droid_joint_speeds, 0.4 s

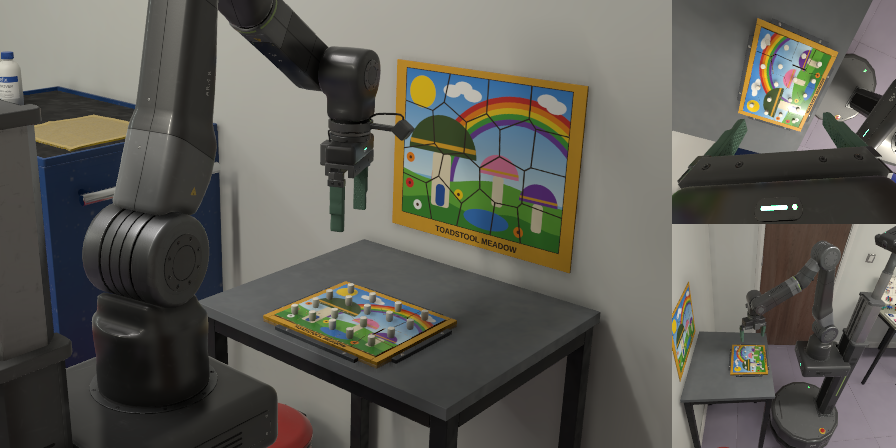R joints -12 24 98 0 58 78, 471 22 992, 0 0 -100, -91 -41 0, 110. Torso joints 458. Base. Camera -597 -908 1454, 70 63 -32, 67 -74 1

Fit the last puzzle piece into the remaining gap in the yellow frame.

done
